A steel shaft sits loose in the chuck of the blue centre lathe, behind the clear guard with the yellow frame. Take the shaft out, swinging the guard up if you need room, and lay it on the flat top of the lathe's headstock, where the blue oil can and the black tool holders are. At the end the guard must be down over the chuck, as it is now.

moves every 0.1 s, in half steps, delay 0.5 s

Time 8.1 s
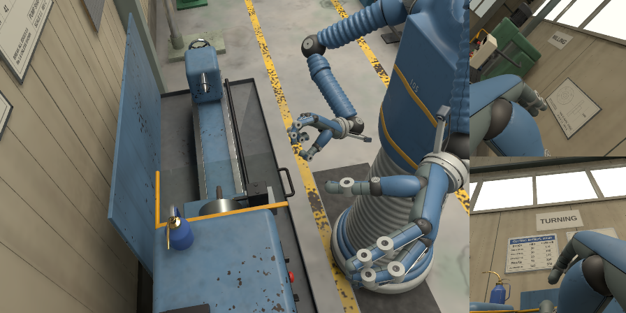C550 R532758471426521436457412521020t529543676i531608679m510569620r482564606e568739604 L536657338402518496498509600154t526517696i537333699m507332700r478331694e630580446

R509514496513498510500
hold
hold
hold
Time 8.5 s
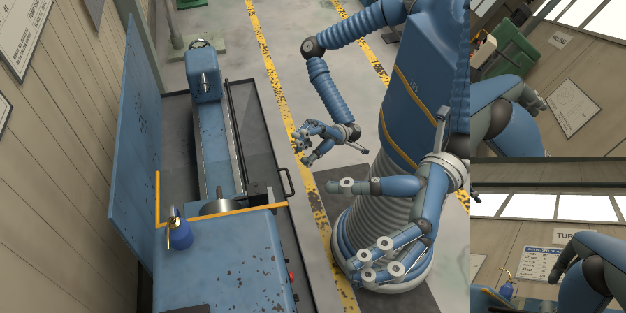C550 R534764468423518439472404507020t529543676i531608679m510569620r482564606e567739602 L536657338402518497498509600154t526517696i537333699m507332700r478331694e630580446

hold
hold
hold
R504494505
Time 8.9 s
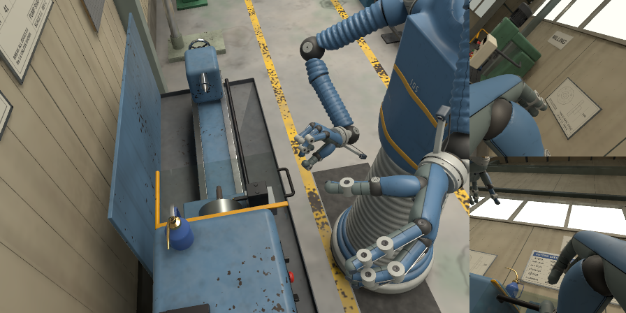C550 R536768467422518440480402497020t529543676i531608679m510569620r482564606e566738600 L536657338402518497498509600154t526517696i537333699m507332700r478331694e630580446

hold
R504494505
hold
hold
R490500493
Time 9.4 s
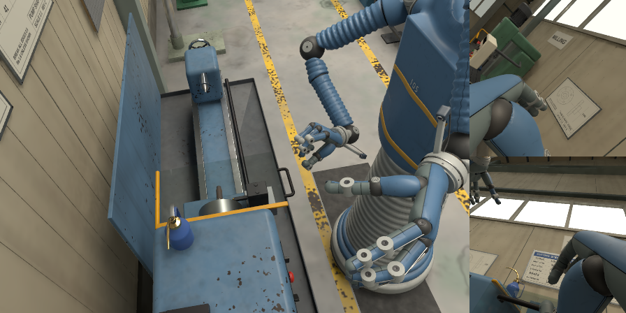C550 R536768467422518440479402497020t529543676i531608679m510569620r482564606e566738600 L536657338402518497498509600154t526517696i537333699m507332700r478331694e630580446

R478504486e501504487
R464506474
R457510467
R451510463
R450512461
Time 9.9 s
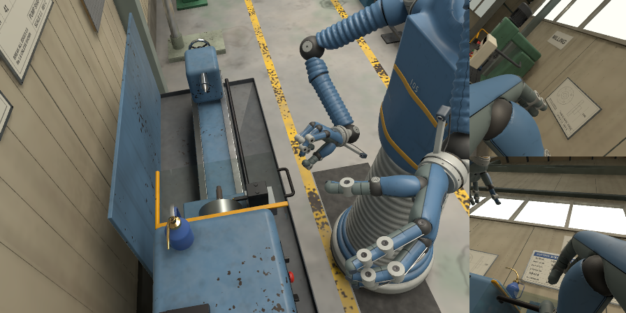C550 R536767467422518440479402497020t529543676i531608679m510569620r482564606e566738601 L536657338402518497498509600154t526517696i537333699m507332700r478331694e630580446

R454510466
R460508470
R466506478
R475502483
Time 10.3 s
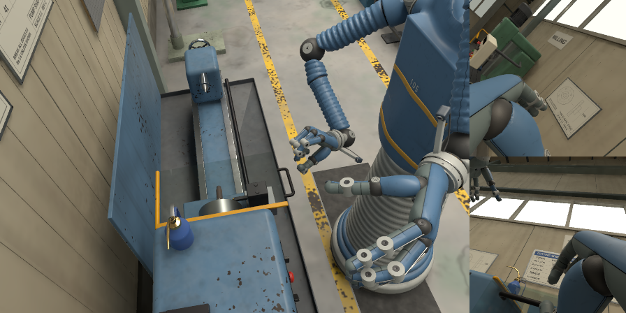C550 R530769463422518440480402497020t529543676i531608679m510569620r482564606e566738598 L536657338402518496498509600154t526517696i537333699m507332700r478331694e629579445

R487500490
hold
hold
hold
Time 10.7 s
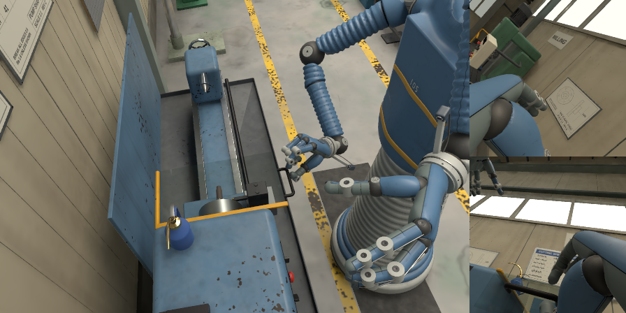C550 R521771456422518440480402497020t529543676i531608679m510569620r482564606e565738590 L536657338402518496498509600154t526517696i537333699m507332700r478331694e630579446

Rt500504500i500495500
Ri501495500
Rt501504500i501494500
Ri501494500
Rt500502500i500494500
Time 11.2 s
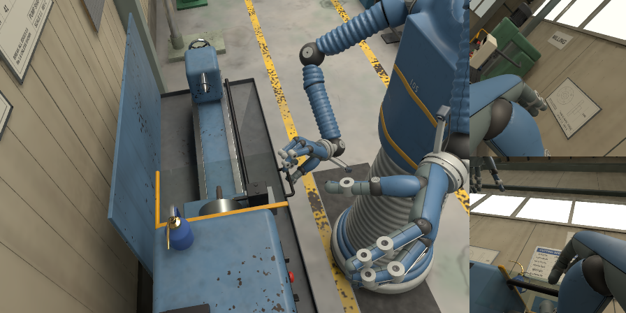C550 R519772454422518440479402497020t529543676i531608679m510569620r482564606e564738589 L536657338402518497498509600154t526517696i537333699m507332700r478331694e630579446

Rt500502500i501494500
Rt500503500i501494500
Rt500503500i501494500
Rt500504500i500494500
